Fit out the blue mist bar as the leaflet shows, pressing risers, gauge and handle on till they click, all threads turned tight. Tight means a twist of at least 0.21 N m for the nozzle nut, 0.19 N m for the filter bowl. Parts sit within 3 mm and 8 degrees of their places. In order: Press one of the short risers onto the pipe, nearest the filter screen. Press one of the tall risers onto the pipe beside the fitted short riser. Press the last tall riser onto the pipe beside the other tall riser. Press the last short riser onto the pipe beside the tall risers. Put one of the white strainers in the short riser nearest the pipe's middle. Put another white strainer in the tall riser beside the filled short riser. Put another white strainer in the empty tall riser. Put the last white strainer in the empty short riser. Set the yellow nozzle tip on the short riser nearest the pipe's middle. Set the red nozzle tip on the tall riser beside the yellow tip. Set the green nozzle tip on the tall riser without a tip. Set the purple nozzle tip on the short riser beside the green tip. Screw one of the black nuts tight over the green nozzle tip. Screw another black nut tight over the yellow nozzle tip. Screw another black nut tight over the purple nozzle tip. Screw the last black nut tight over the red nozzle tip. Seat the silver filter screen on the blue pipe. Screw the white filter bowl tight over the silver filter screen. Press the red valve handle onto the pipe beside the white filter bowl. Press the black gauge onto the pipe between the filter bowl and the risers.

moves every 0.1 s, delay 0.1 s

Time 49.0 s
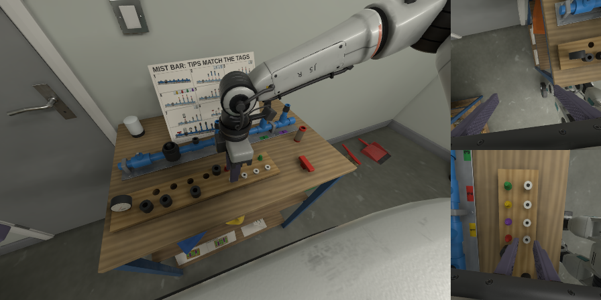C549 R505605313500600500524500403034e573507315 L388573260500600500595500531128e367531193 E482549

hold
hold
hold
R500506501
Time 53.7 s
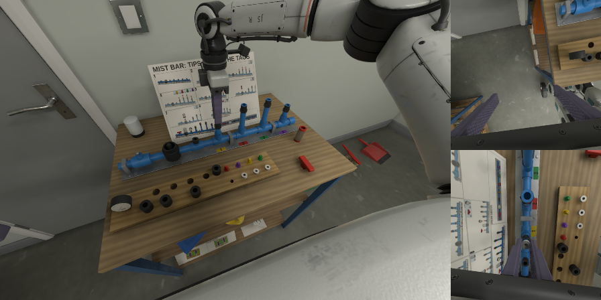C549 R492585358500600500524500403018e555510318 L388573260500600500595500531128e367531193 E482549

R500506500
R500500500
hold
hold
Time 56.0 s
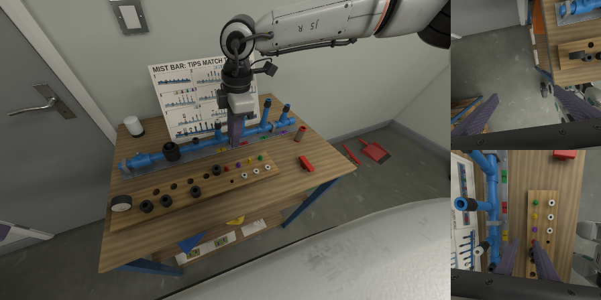C549 R509591329500600501524501403034e580505312 L388573260500600500595500531128e367531193 E482549

R518533468
R513531477
R508526486
R503516494
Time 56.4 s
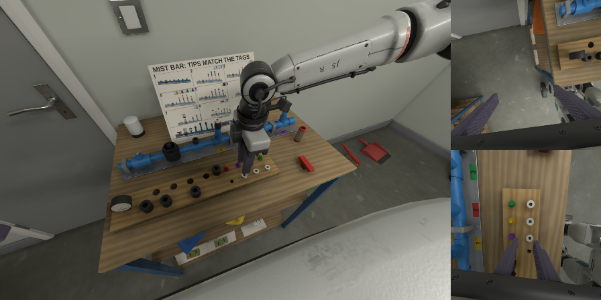C549 R515603318500600500524500403034e585510313 L388573260500600500595500531128e367531193 E482549

hold
R500500500
hold
R500500500
R500505500
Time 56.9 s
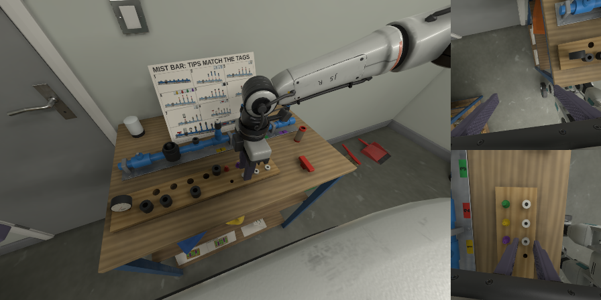C549 R515606317500600500524500403034e585510313 L388573260500600500595500531128e367531193 E482549

R500510501
R500512501e496502502
R500511500
R500506500
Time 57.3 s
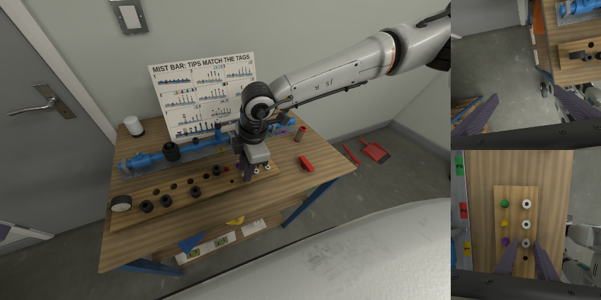C549 R515611318500600500524500403034e583511314 L388573260500600500595500531128e367531193 E482549

hold
hold
R500500500500500500466
hold
hold
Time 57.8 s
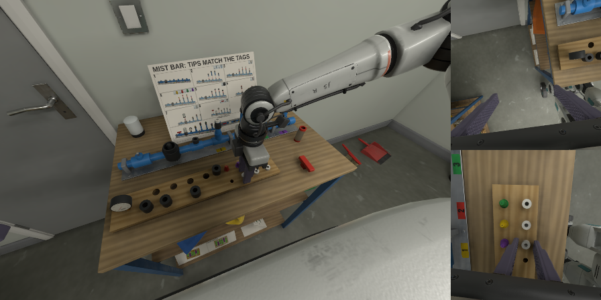C549 R515611318500600500524500403033e583512314 L388573260500600500595500531128e367531193 E482549

hold
hold
hold
R500496500
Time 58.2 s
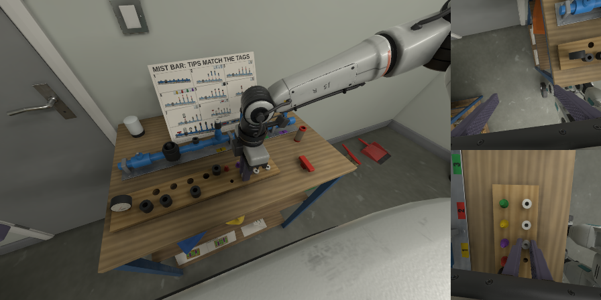C549 R515611318500600500524500403018e583512314 L388573260500600500595500531128e367531193 E482549

R500487500
R500476505
R500467514
R500463523
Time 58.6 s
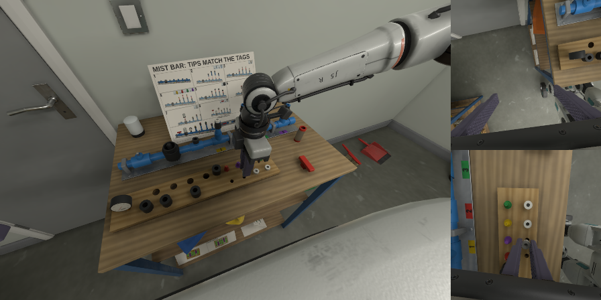C549 R515599322500600500524500403018e586508312 L388573260500600500595500531128e367531193 E482549

R500462529
R500462534e498488496
R501463537e494488497
R500464538
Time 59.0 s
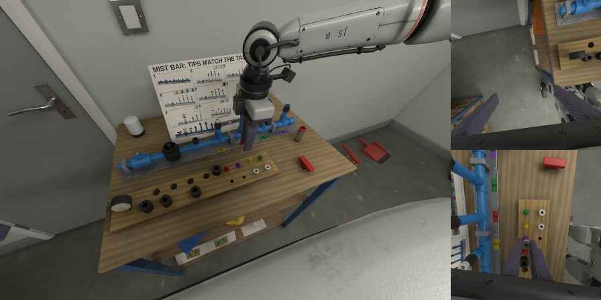C549 R516582337500600499524499403018e585504310 L388573260500600500595500531128e367531193 E482549

R500465538
R500466539
R500468541
R500473541
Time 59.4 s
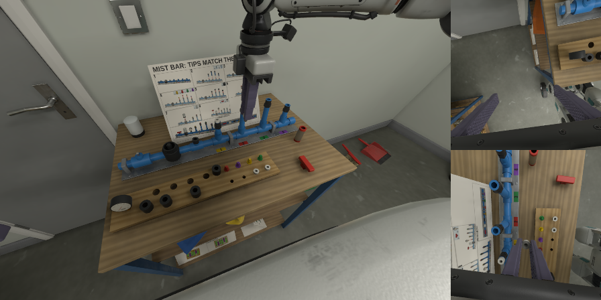C549 R516567355500600499524499403018e578502311 L388573260500600500595500531128e367531193 E482549

R501482540
R501494533
R500509521
R500515510
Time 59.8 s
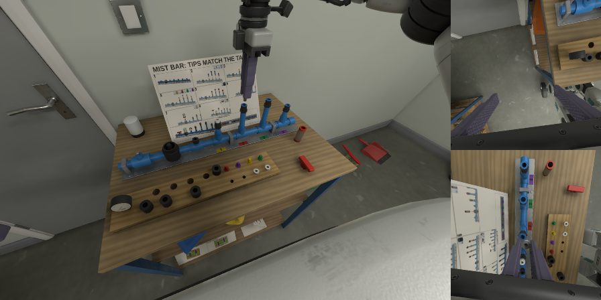C549 R516566366500600499524499403018e569504315 L388573260500600500595500531128e368531193 E482549

hold
hold
R500500500
hold
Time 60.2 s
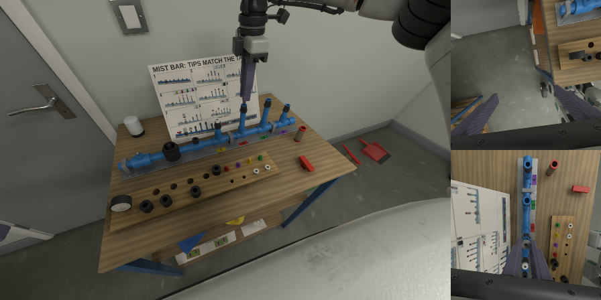C549 R516568367500600500524500403018e570505315 L388573260500600500595500531128e367531193 E482549

hold
R500502500
R500504499
R500505499
R500505500
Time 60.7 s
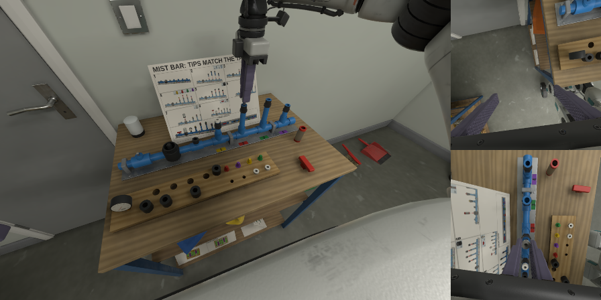C549 R516569367500600500524500403018e570505315 L388573260500600500595500531128e367531193 E482549

R500505500
R500506500e500499499
R500506500
R500505500
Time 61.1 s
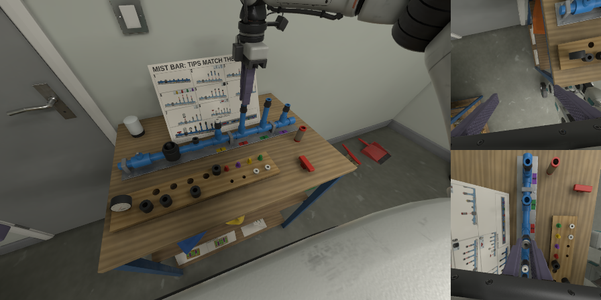C549 R516572367500600500524500403018e570505315 L388573260500600500595500531128e368531193 E482549

R500505500
R500506500
R500506500
R500505500
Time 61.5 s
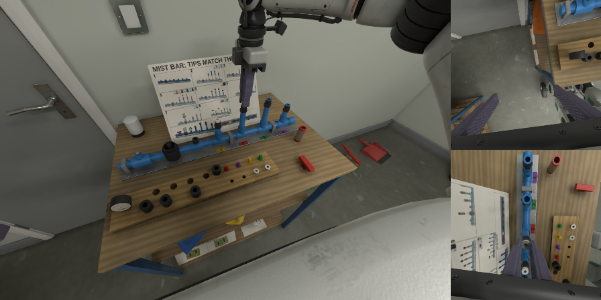C549 R516573367500600500524500403018e570506315 L388573260500600500595500531128e367531193 E482549

R500500500
hold
hold
hold
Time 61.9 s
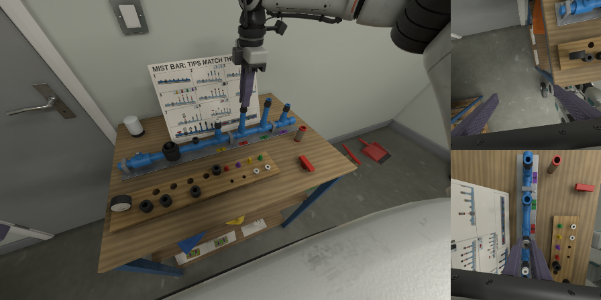C549 R516573367500600500524500403018e570506315 L388573260500600500595500531128e367531193 E482549

hold
hold
R500500500500500500516
hold
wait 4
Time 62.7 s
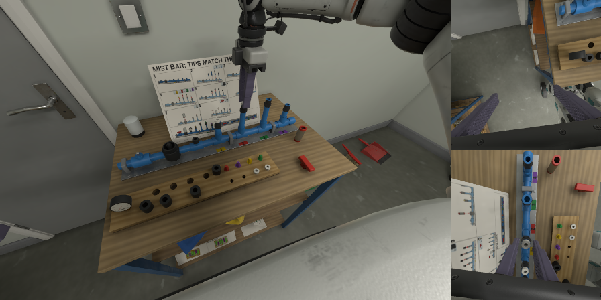C549 R516573367500600500524500403034e570506315 L388573260500600500595500531128e367531193 E482549

hold
R500494500
R500484499
R501479493
R503482485
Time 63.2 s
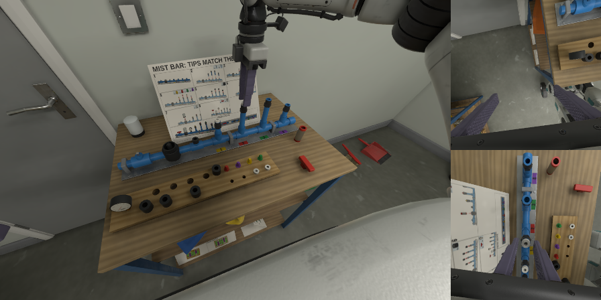C549 R516568366500600500524500403034e571504314 L388573260500600500595500531128e368531193 E482549

R506494476
R508508469
R509520465
R509527462e527503492
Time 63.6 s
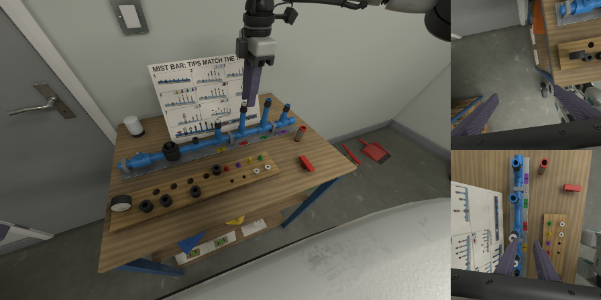C549 R518569355500600501524501403034e582503311 L388573260500600500595500531128e367531193 E482549

R508531462e524505493
R507532463e521507494
R508534465e518509496
R508535466e516510497
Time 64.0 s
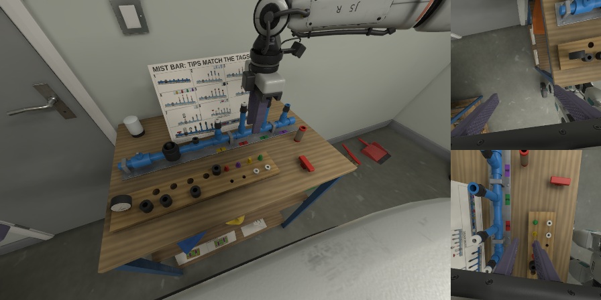C549 R522583338500600501524501403034e591505308 L388573260500600500595500531128e367531193 E482549

R507537467e512511498
R507538469
R505534476
R503528485
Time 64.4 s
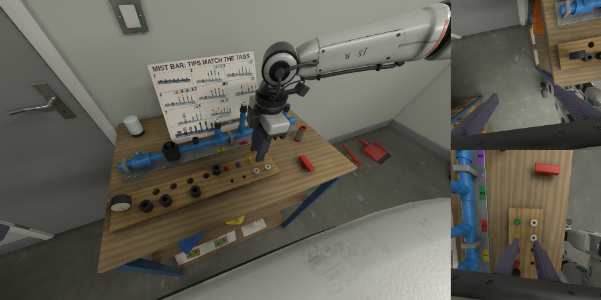C549 R525601323500600500524500403034e595510308 L388572260500600500595500531128e367531193 E482549

R502519493
R500508498
hold
hold
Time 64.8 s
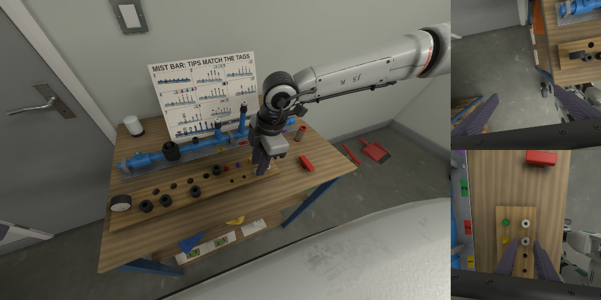C549 R526606321500600500524500403034e595512309 L388572260500600500595500531128e367531193 E482549

R500500500
R500505501
R501510501
R501512501e502510503
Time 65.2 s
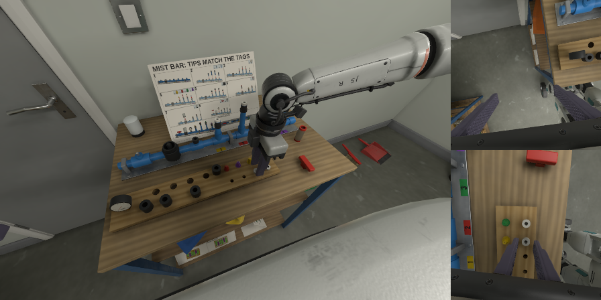C549 R526608322500600500524500403034e595513309 L388573260500600500595500531128e367531193 E482549

R500511500e503512503
R500506500e501508502
hold
hold
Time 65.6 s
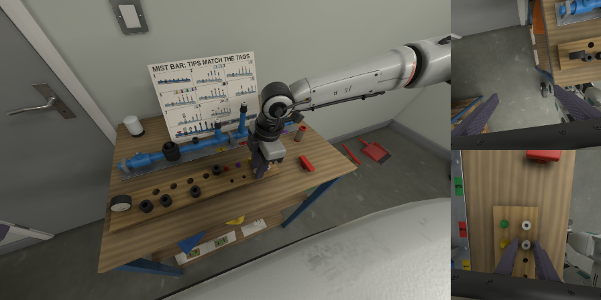C549 R526611322500600500524500403034e595517310 L388573260500600500595500531128e367531193 E482549

R500500500500500500466
hold
hold
hold
hold
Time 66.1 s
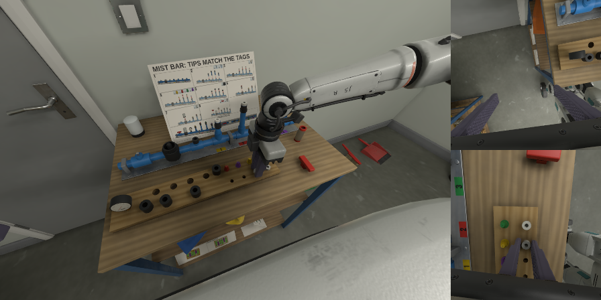C549 R526611322500600500524500403018e595517310 L388573260500600500595500531128e367531193 E482549

hold
R500499500
R500492500
R500483502
R502475509
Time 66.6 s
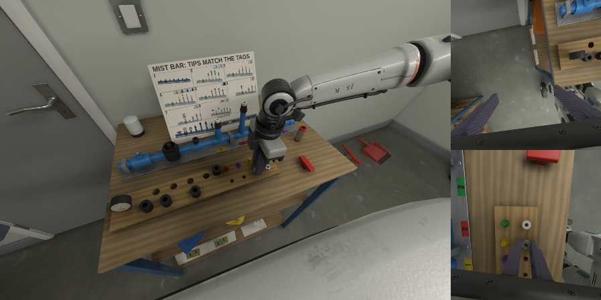C549 R526607322500600500524500403018e596516309 L388573260500600500595500531128e367531193 E482549

R504470517
R506468526
R508468532
R509468535e499490497
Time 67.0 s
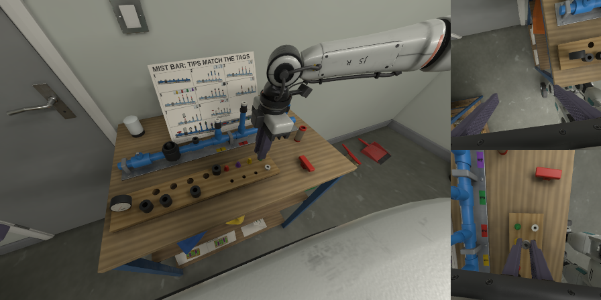C549 R529591335500600500524500403018e598513307 L388573260500600500595500531128e367531193 E482549

R509469536e495489499
R509470537
R509470537
R509470537
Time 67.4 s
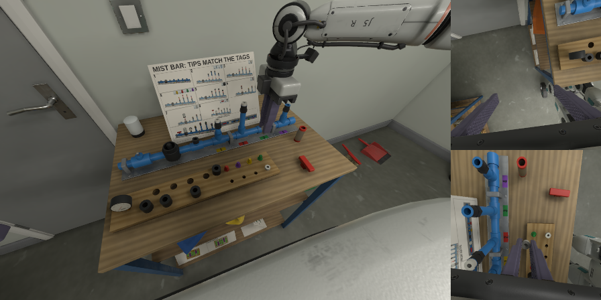C549 R533577351500600499524499403018e595509307 L388573260500600500595500531128e367531193 E482549

R509470537
R509471538
R509474538
R509481536
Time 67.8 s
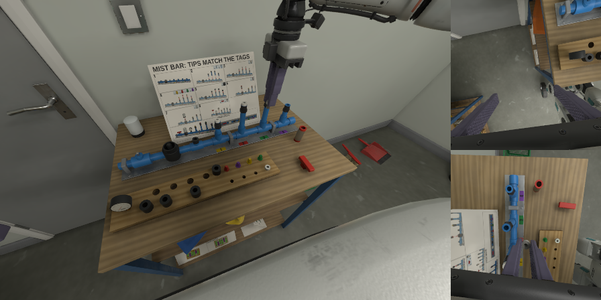C549 R537565368499600499524499403018e587507311 L388573260500600500595500531128e367531193 E482549

R508491532
R505505522
R503514512
R502511505
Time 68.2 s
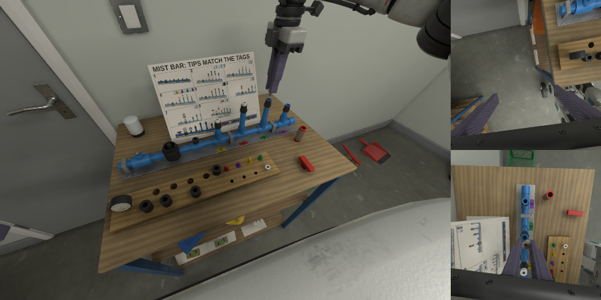C549 R539567376500600499524499403018e580508314 L388573260500600500595500531128e368531193 E482549

hold
hold
hold
hold
R500502499
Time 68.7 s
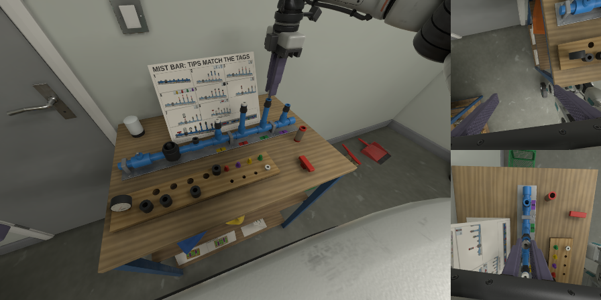C549 R539568376500600500524500403018e580509314 L388573260500600500595500531128e367531193 E482549

R500503499
R500504500
R500505500
R500506500
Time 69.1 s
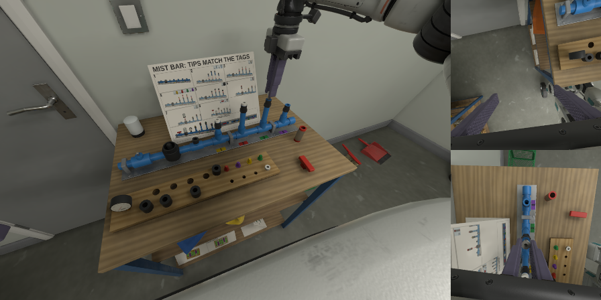C549 R539570376500600500524500403018e581510314 L388573260500600500595500531128e367531193 E482549

R500506500e501499499
R500506500
R500505500
R500505500
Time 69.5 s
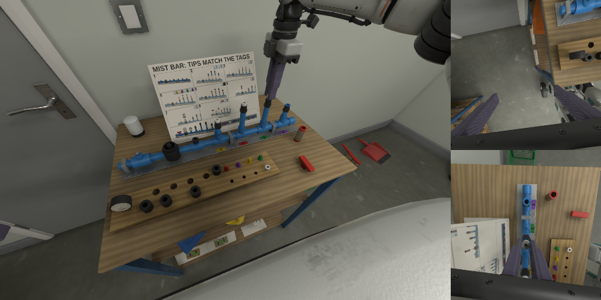C549 R539572376500600500524500403018e581510314 L388573260500600500595500531128e367531193 E482549

R500505500
R500506500
R500506500
R500500500
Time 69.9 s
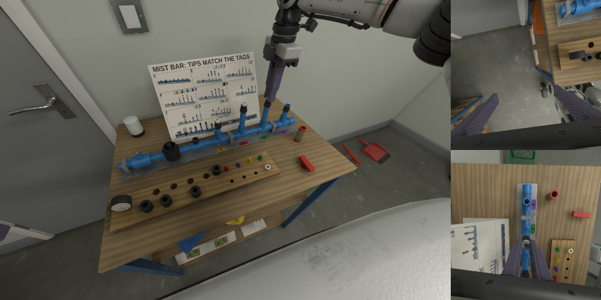C549 R539573376500600501524501403018e582510314 L388573260500600500595500531128e367531193 E482549

hold
hold
hold
hold
hold
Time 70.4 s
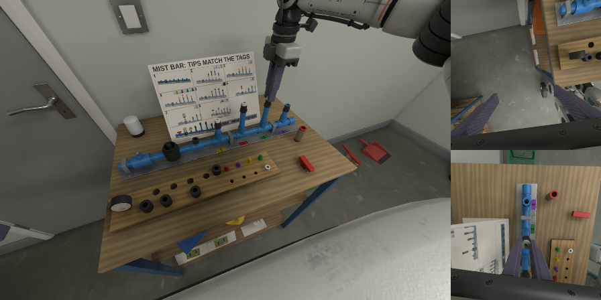C549 R539573376500600500524500403018e582510314 L388573260500600500595500531128e367531193 E482549

R500500500500500500516
hold
hold
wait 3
R500497500
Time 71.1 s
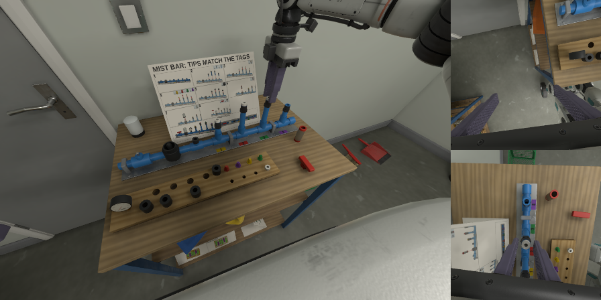C549 R539573376500600500524500403034e582510314 L388573260500600500595500531128e367531193 E482549

R500488499
R500480496
R499480488
R499488479
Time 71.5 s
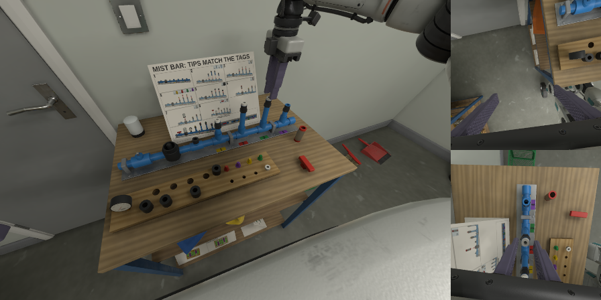C549 R539567374500600500524500403034e583507313 L388573260500600500595500531128e368531193 E482549

R499502469
R498515462
R497524459
R497529459e525507489
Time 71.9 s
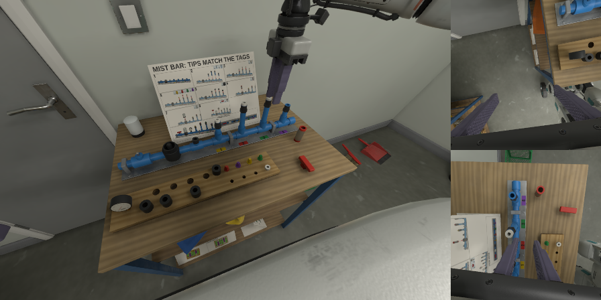C549 R538572358500600501524501403034e594508308 L388573260500600500595500531128e367531193 E482549

R498532460e521507490
R498534460
R498534461
R498535463
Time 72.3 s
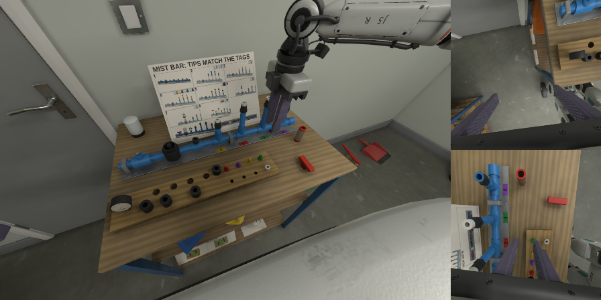C549 R537586340500600501524501403034e603512304 L388573260500600500595500531128e367531193 E482549

R498537465
R498537468
R499533478e502508501
R499525488
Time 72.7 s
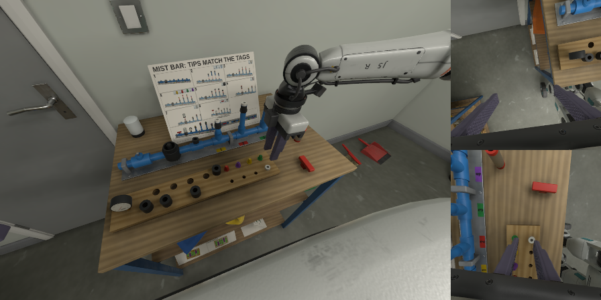C549 R536602327500600500524500403034e605517303 L388573260500600500595500531128e367531193 E482549

R499513495
hold
R500500500
hold
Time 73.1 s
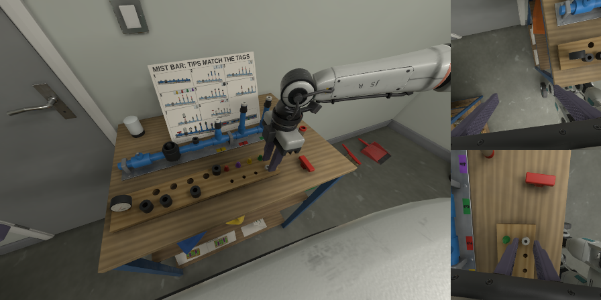C549 R536606325500600500524500403034e605518304 L388573260500600500595500531128e367531193 E482549

R500501500
R501506501
R501511501
R500512501
R500510500
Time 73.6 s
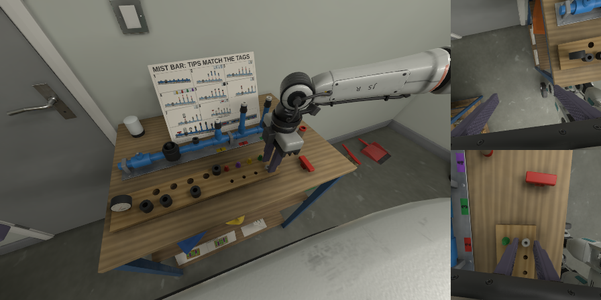C549 R536609326500600500524500403034e605520305 L388573260500600500595500531128e367531193 E482549

R500506500
hold
hold
R500500500500500500466
hold
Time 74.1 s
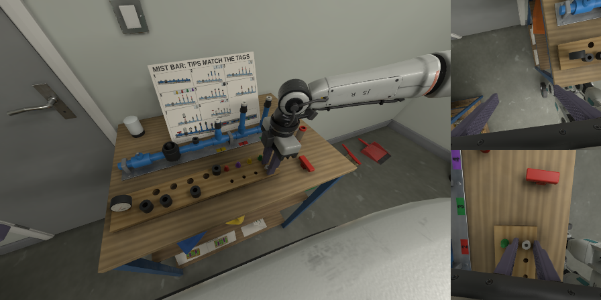C549 R536611326500600500524500403033e605521305 L388573260500600500595500531128e367531193 E482549

hold
hold
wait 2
R500498500
R500489500
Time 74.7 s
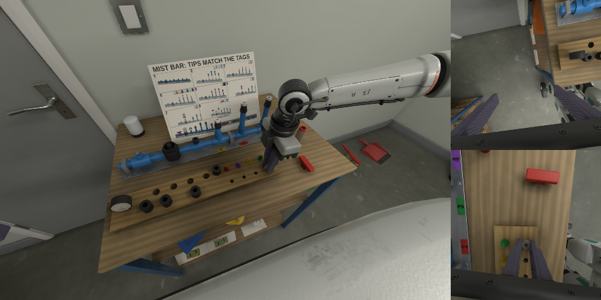C549 R536611326500600500524500403018e605520305 L388573260500600500595500531128e367531193 E482549

R502480503
R506473512
R510470524
R514471534e501491496
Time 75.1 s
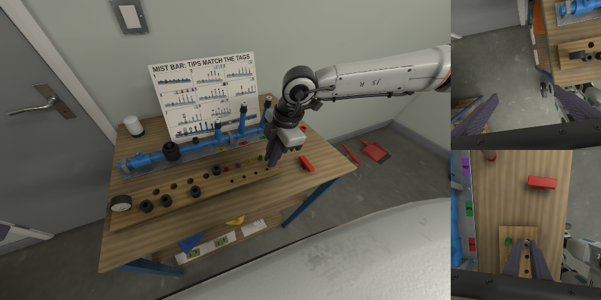C549 R538601330500600500524500403018e607518302 L388573260500600500595500531128e367531193 E482549

R517473540
R519474542
R519476543
R519478544
